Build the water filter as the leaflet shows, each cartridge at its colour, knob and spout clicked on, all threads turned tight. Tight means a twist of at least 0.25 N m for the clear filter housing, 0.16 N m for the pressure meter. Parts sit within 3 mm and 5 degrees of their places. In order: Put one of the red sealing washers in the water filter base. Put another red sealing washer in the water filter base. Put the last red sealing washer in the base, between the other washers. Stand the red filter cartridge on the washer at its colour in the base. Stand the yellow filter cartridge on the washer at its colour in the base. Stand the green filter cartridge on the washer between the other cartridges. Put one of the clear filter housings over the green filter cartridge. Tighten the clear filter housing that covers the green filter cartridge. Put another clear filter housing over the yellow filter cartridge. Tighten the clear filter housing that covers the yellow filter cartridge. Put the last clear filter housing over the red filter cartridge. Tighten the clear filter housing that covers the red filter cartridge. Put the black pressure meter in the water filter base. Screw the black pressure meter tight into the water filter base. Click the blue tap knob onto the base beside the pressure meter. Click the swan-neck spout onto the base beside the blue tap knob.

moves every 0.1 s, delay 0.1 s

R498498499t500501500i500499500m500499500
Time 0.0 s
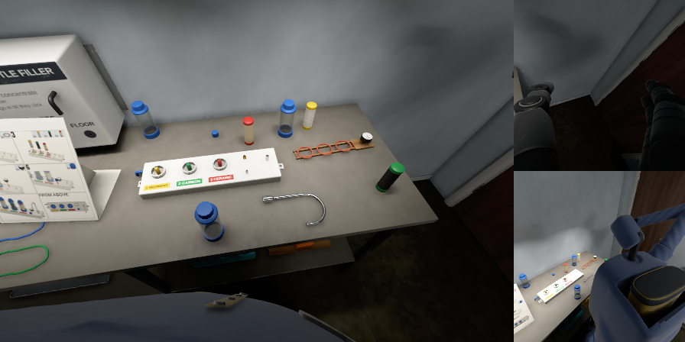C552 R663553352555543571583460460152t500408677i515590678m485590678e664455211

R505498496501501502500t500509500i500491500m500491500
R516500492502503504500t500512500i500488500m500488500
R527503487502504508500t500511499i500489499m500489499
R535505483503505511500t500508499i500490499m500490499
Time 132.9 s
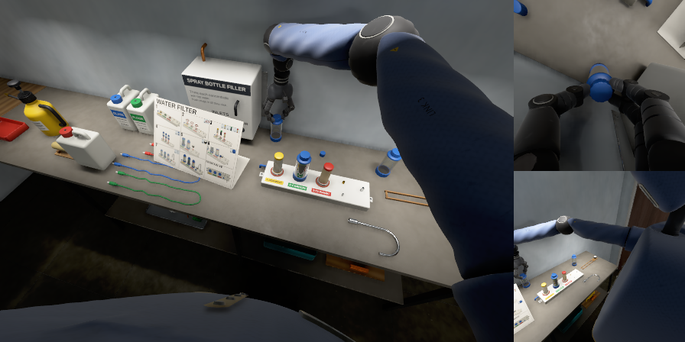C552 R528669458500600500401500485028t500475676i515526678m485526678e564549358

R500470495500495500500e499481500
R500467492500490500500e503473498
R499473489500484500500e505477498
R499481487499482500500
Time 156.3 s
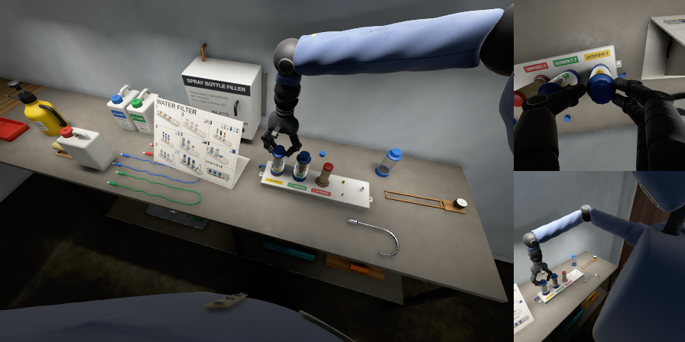C552 R526660396500600500409500542044t500466676i515533678m485533678e615536346

R499499500500451499500
R499498501500451499500e492484501
R499499501500451500500
R499499501500454500500e494492501
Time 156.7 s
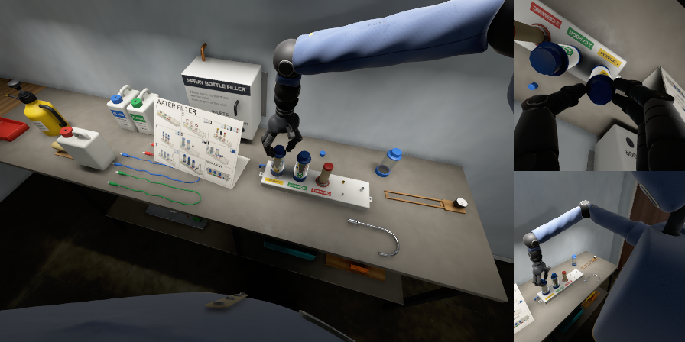C552 R526660397500600500405500469044t500466676i515532678m485533678e612528347

R499499500500457500500
R499498500500457500500
R498498500500455500500
R497499500500453500500
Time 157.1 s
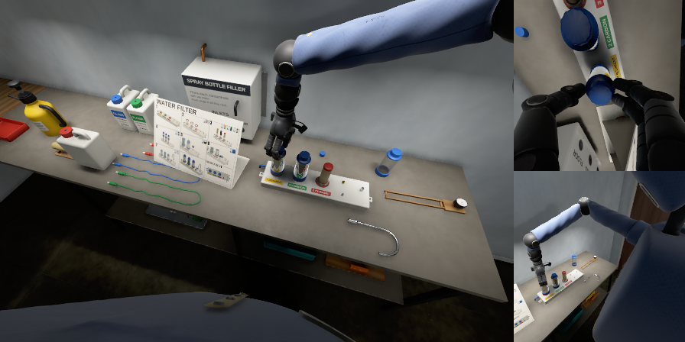C552 R527660397500600500439500421044t500466676i515532678m485533678e609523347

R497499500500450499500e485482501
R498498500500449499500
R498498500500449500500e484481500
R498498500500449500500
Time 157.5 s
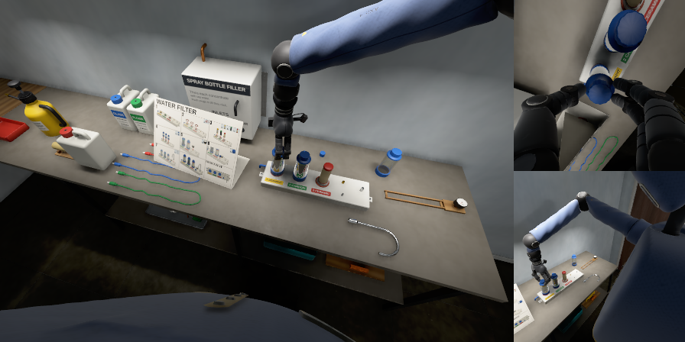C552 R526660398500600500508500400044t500466676i515532678m485533678e603515347

R498498500500449500500
R497499498500449500500e483482499
R497499498500449500500
R498498498500449500500e481481498
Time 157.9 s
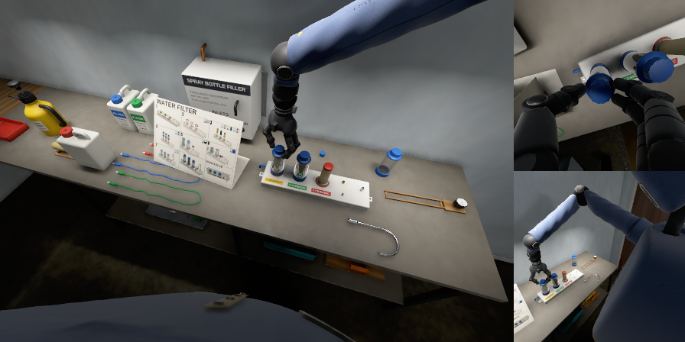C552 R526659398500600500576499435044t500466676i515532678m485533678e596505346

R498498499500449500500
R498498499500449500500
R498499498500449500500e478484498
R499499498500449500500
